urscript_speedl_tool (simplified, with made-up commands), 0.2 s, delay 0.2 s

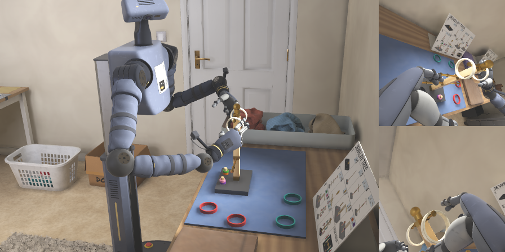R 151 590 1538, 23 -1 97, 84 -50 -21, 89, tips 15 -4 124, 24 103 125, 6 97 126, -10 40 63, -22 40 57. L 135 602 1806, -46 25 -85, -86 -35 36, 84, tips 15 3 124, 24 -96 126, 7 -97 125, -10 -40 66, -22 -39 60. Base. Camera 892, -1 35 94, 100 4 0

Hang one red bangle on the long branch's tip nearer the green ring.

right: speedl(in_tool([0.028, -0.045, -0.227, 0.00, 0.00, 0.00]), a=5)
right: rq_move(26)
right: set_thumb([0.000, 0.000, 0.000])
right: set_index([0.001, -0.020, -0.002])
right: set_middle([0.000, 0.000, 0.000])
right: set_ring([0.000, 0.000, 0.005])
right: set_little([0.004, -0.002, 0.005])
left: speedl(in_tool([-0.037, -0.002, 0.145, -0.14, -0.57, 0.45]), a=5)
left: rq_move(32)
left: set_thumb([0.000, 0.000, 0.000])
left: set_index([0.000, 0.000, 0.000])
left: set_middle([0.000, 0.000, 0.000])
left: set_ring([0.000, 0.000, 0.000])
left: set_little([0.000, 0.000, 0.000])
set_base([0.000, 0.000, 0.00])
